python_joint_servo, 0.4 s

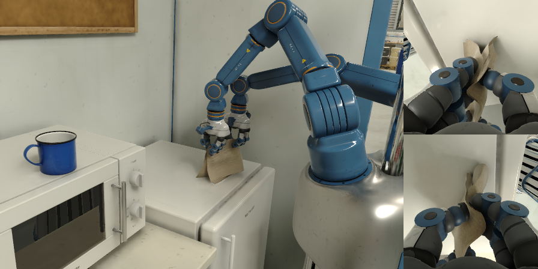R joints -26 86 30 46 -47 71 -158, 502 227 980, -2 4 -100, -83 -56 -1, 0, tips 0 -11 112, 16 10 114, -16 10 115. L joints -20 50 -58 109 44 37 155, 437 327 980, 4 -4 -100, 83 56 1, 0, tips 0 19 114, 16 0 116, -16 0 115. Torso joints 286. Camera -715 722 1426, 91 -27 -31, -27 -96 5
right.servo_j([-0.455, 1.493, 0.520, 0.798, -0.825, 1.232, -2.749])
right.gripper.move(0.000)
right.move_thumb(0.000, -0.011, 0.112)
right.move_index(0.016, 0.010, 0.114)
right.move_middle(-0.016, 0.010, 0.115)
left.servo_j([-0.352, 0.872, -1.012, 1.903, 0.775, 0.645, 2.714])
left.gripper.move(0.000)
left.move_thumb(0.000, 0.019, 0.114)
left.move_index(0.016, 0.000, 0.116)
left.move_middle(-0.016, 0.000, 0.115)
torso.move(0.286)

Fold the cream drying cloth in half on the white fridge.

right.servo_j([-0.482, 1.492, 0.514, 0.720, -0.876, 1.073, -2.767])
right.move_thumb(0.000, -0.003, 0.107)
right.move_index(0.015, 0.005, 0.111)
right.move_middle(-0.015, 0.003, 0.110)
left.servo_j([-0.350, 0.820, -1.000, 1.872, 0.830, 0.462, 2.651])
left.move_thumb(0.000, 0.006, 0.107)
left.move_index(0.015, 0.009, 0.109)
left.move_middle(-0.015, 0.011, 0.108)
